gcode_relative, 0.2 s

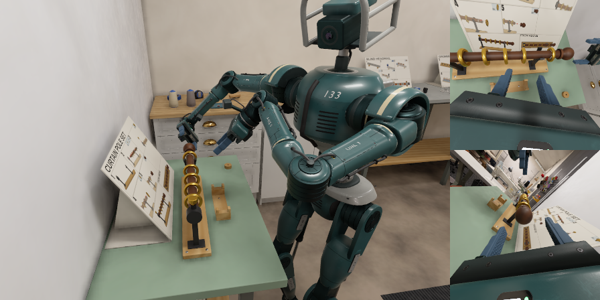R 378 -435 127, 35 94 1, 49 -19 85, 80. L 380 -144 220, 52 -43 -74, -61 -79 3, 52. Base. Camera 763 592 605, -43 -79 -43, -87 49 -1

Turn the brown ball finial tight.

T2 G91 G1 X0.7 Y1.1 Z0.7 A0.7 B-0.2 C-0.7 S52.0
